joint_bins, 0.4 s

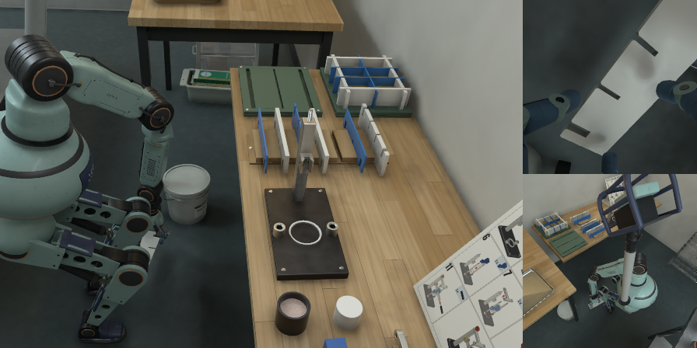R joints -33 112 65 -128 6 -10, 154 212 127, -7 -1 -100, -99 15 7, 85, tips 0 -39 146, 49 29 147, -49 28 146. Torso joints 110. Base. Camera 306 -1115 1556, 14 76 -64, 99 -12 7

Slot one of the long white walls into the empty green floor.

128 128 128 128 128 128 143 128 117 128 123 125 128 132 126 128 128 128 128 128
